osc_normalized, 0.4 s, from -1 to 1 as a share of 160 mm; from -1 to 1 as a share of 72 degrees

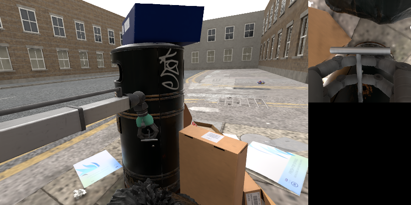R 988 -109 549, 13 -14 -98, -46 87 -19, 4, tips 19 -11 130, 18 9 130, -18 9 130, -18 -10 130. Camera 309 -518 951, 85 46 -24, 47 -88 -4

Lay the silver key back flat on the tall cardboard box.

[-0.001, 0.001, 0.068, 0.004, 0.004, 0.000, 1.00, 0.000, 0.000, 0.000, 0.000, 0.000, 0.000, 0.000, 0.000, 0.000, 0.000, 0.000, 0.000]
